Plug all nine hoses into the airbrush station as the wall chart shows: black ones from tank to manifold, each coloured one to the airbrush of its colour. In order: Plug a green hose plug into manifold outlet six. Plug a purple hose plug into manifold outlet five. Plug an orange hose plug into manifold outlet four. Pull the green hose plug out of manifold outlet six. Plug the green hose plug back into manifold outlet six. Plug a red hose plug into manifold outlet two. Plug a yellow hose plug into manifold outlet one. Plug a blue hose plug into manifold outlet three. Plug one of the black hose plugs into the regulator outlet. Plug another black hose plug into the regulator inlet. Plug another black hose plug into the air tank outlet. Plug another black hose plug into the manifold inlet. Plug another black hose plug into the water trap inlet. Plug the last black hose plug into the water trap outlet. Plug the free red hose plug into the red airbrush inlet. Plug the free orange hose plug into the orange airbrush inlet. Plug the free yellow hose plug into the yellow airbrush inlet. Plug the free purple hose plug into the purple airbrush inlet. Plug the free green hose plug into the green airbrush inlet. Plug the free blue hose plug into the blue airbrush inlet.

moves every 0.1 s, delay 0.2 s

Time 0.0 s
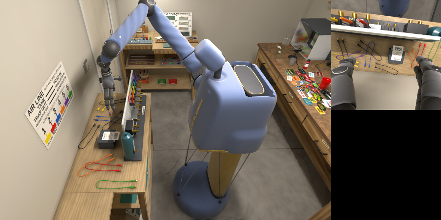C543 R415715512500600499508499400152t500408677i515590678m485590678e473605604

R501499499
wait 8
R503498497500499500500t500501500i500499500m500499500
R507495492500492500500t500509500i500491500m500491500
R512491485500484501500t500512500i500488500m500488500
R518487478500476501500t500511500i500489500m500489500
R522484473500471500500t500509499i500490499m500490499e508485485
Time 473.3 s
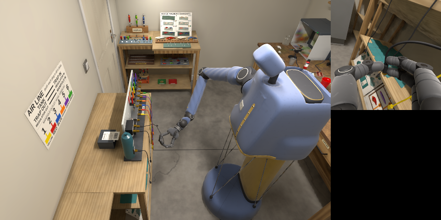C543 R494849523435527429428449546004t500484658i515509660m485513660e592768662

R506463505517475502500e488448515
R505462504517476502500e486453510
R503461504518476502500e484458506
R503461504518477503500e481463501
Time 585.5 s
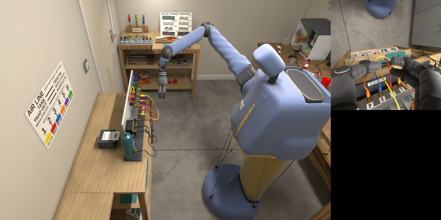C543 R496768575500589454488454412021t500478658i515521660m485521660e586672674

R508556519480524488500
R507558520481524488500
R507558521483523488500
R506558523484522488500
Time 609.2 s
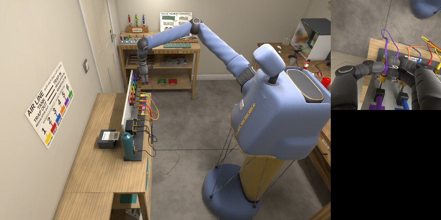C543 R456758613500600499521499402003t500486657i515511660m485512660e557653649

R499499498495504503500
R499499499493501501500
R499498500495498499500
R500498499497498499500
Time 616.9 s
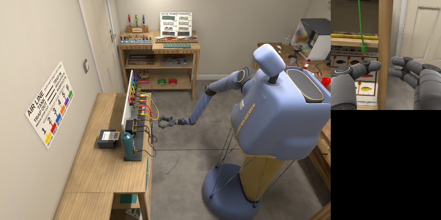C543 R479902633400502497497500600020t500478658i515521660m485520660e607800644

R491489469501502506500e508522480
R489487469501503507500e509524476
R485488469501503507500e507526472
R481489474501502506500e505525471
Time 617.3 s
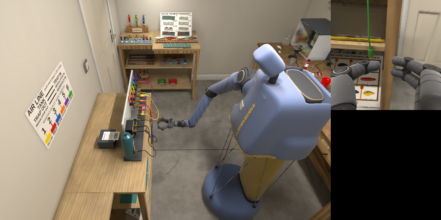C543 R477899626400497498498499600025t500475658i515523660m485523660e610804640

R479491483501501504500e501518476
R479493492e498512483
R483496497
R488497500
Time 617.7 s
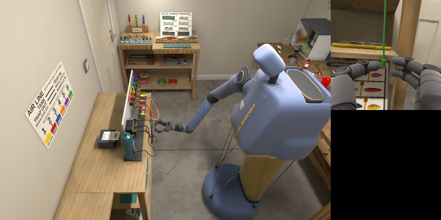C543 R470895615401489502502498600025t500475658i515523660m485523660e612813630

R493497500
hold
hold
hold
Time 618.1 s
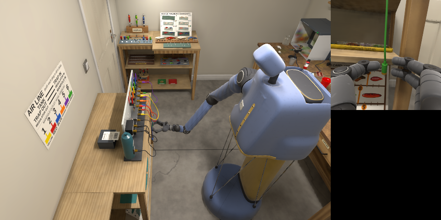C543 R464894615401489502502498600025t500475658i515523660m485523660e611814628

R498498499499500499500
R497498498499501498500t500499501
hold
R498498500500500499500
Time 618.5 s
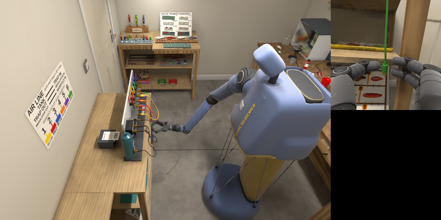C543 R464894614401489501502499600025t500476658i515523660m485523660e611814628

R498498500t500497503
hold
Rt500502502i500496500m500496500
Rt500503501m500495500
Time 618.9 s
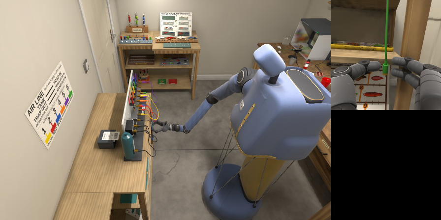C543 R464894614400491501502499600024t500477657i515523660m485523660e611813630

R499498500i500496500
Rt500503501i500495500m500495500
Rm500495500
Rt500502501i500496500m500495500
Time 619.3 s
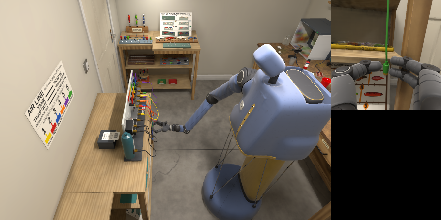C543 R464894614400491501501499600017t500479657i515519660m485519660e611813630

Rt500503501i500495500m500495500
Rt500503501m500495500
Rt500503501i500495500m500495500
Rt500498501i500495500m500500499
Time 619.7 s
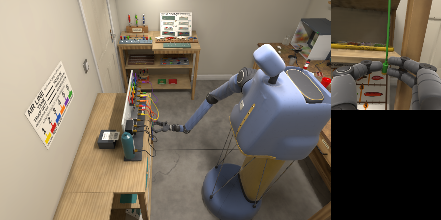C543 R464894614400491501501499600010t500482658i515514660m485513660e611813630

Ri500495500m500501499
Rt500501500i500499499m500498499
Rt500504499i500499498m500496499
hold
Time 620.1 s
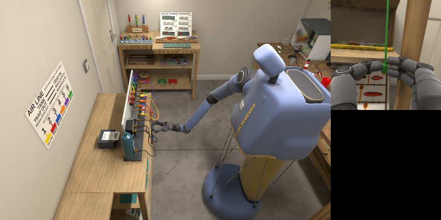C543 R464894614400491501502499600008t500481658i515510660m485513660e611813630

hold
hold
hold
hold
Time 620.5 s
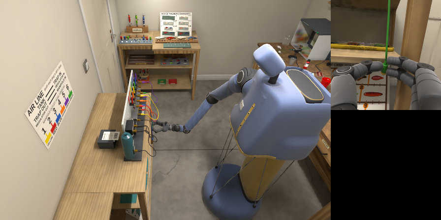C543 R464894614400491501502499600007t500482658i515511659m485512660e611813630

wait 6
R509492501499501500500t500505499i500497499m500495498
R520486500500501500500t500510496i500493497m500491496
R532477499504496499500t500516491i500488493m500486492
R537469498509490498500t500518490i500485492m500484491
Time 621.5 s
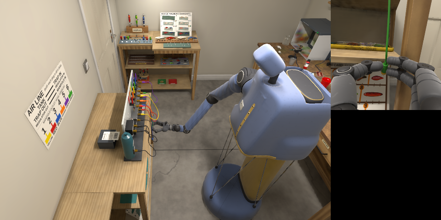C543 R465894614400491502502500600007t500482658i515511660m485512660e612813631

R533466498514484497500t500517490
R525466496517480496500m500484491
R520465496518478496500t500517490
R518463496518476496500i500485492
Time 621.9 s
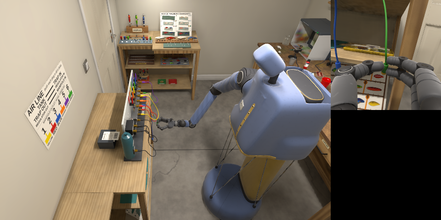C543 R477885614400494493494491599003t500485658i515510660m485511660e621798650

R517461494518476495500
R515456494519475495500
R514453492519473496500
R513448491519472496500
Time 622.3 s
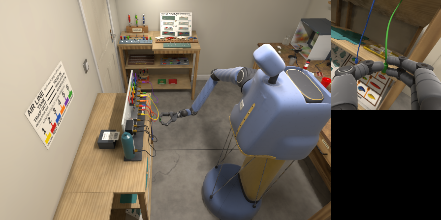C543 R486869611408507461461465585003t500485658i515510660m485511660e621771670

R513445489519472496500
R512441489519473498500
R510438488518474499500
R507438487517474501500
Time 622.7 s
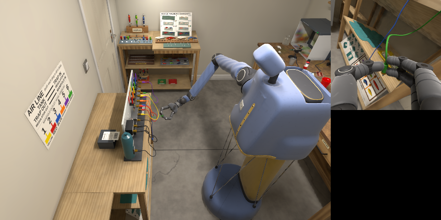C543 R492849606428526436434448554003t500485658i515510660m485511660e621739683

R505437486517475502500
R502437486517475504500
R501437486517475505500
R498437486517476506500
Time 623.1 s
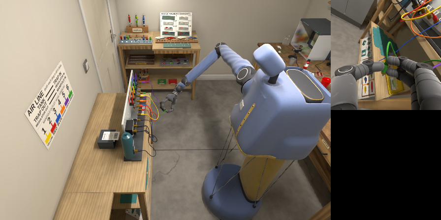C543 R496825600451542424424437514003t500485658i515510660m485511660e626718688

R495437486518476507500
R493440486519475508500
R493442486520475508500e464504495
R492445486521476508500e455503493
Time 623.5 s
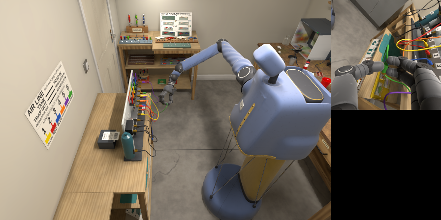C543 R497803595469555423431431478003t500485658i515510660m485511660e624711688

R491443486523474508500
R492447487523476507500
R493461490517482504500
R496478494511489502500
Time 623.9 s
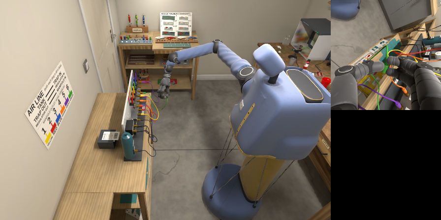C543 R495780590485574434456435438003t500485658i515510660m485511660e611713685

R497486496508493501500
R497486496508494501500m500484491
R497486495508493501500
R497486495507493502500e480491494
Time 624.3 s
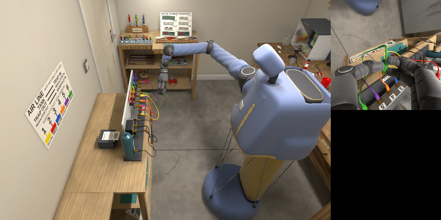C543 R493769588491584447473447420003t500485658i515510660m485511660e597712681

R497487495507494502500e483484495
R497487496507494501500t500516491i500486492e483478495
R496489495507495501500t500513493i500489494m500487494e485474495
R496491497507495501500e487474494
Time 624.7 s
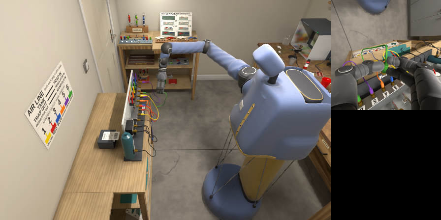C543 R492765587493588454481453414003t500485658i515510660m485511660e588708678

R496491497507495501500m500487493e488474495
R496491497507496500500e487476494
R496491497507496501500e487476492
R496491497507496501500e488476492
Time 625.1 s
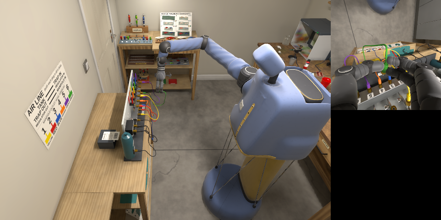C543 R489761586495593463489463408004t500484658i515510661m485511661e582697675

R496491496506495501500e488475491
R496491496506495501500e489475491
R496491497507496501500e488476490
R491493497511494500500e479468483
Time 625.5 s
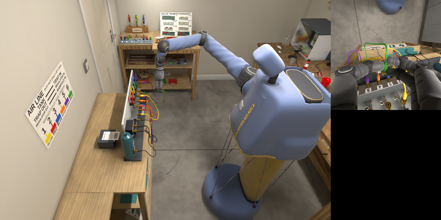C543 R487758585496596471495471404004t500484658i515510661m485511661e577687672

R484496496515492500500e468457472
R478498495518491500500t500515492i500487493m500486492e461452463
R475499496517492500500t500516490i500486491m500484491e463453460
R470500498512494500500t500518489i500484491m500483490e467458460
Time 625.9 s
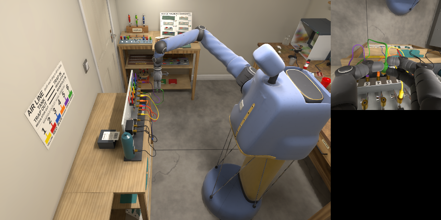C543 R483756584497599485505485401004t500484658i515510661m485511661e569672664

R467501500507497500500i500484490e474466465
R472500501e482474473
R481499500e490483483
R492498499e497492493
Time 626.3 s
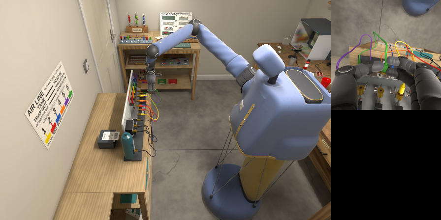C543 R472757583498600501513502401003t500485658i515510661m485511661e556654647

hold
Rt500515491i500487492m500485491
Rt500513492i500488493m500487492
hold
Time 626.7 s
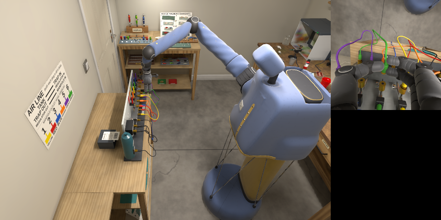C543 R465757584498600503513503401003t500485658i515510661m485511661e554649642

hold
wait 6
R495499498499498503500
R490499497498495506500
R489499498t500514492m500486492
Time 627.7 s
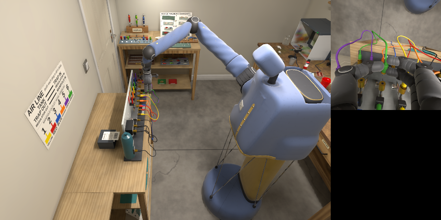C543 R465757583497600503513503401003t500484658i515510661m485511661e554649642

R490499499
R491499499500500501500
R493498498
R496498499496500501500
